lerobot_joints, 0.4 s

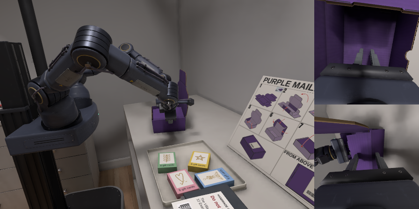R joints 39 54 36 90 0 40 -8, 536 -146 84, 15 73 -67, -10 -66 -74, 52. L joints 1 70 26 73 -34 48 -63, 551 -20 17, -4 -32 -95, -99 13 0, 20. Torso joints 511. Base. Camera 355 -976 387, 14 95 -28, 98 -17 -8
{"right_j1.pos": 38.6, "right_j2.pos": 54.5, "right_j3.pos": 36.4, "right_j4.pos": 90.3, "right_j5.pos": -0.4, "right_j6.pos": 40.1, "right_j7.pos": -7.7, "right_grip.pos": 47, "left_j1.pos": 0.8, "left_j2.pos": 69.5, "left_j3.pos": 25.6, "left_j4.pos": 72.7, "left_j5.pos": -34.3, "left_j6.pos": 48.0, "left_j7.pos": -62.5, "left_grip.pos": 19, "t1.pos": 510.6, "forward.pos": 0.0, "left.pos": 0.0, "turn_left.pos": 0.0}

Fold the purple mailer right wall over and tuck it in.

{"right_j1.pos": 10.9, "right_j2.pos": 45.6, "right_j3.pos": 12.0, "right_j4.pos": 96.3, "right_j5.pos": -13.3, "right_j6.pos": 27.6, "right_j7.pos": 15.7, "right_grip.pos": 37, "left_j1.pos": 0.9, "left_j2.pos": 70.7, "left_j3.pos": 25.2, "left_j4.pos": 72.4, "left_j5.pos": -34.7, "left_j6.pos": 47.0, "left_j7.pos": -62.6, "left_grip.pos": 19, "t1.pos": 509.5, "forward.pos": 0.0, "left.pos": 0.1, "turn_left.pos": 0.0}
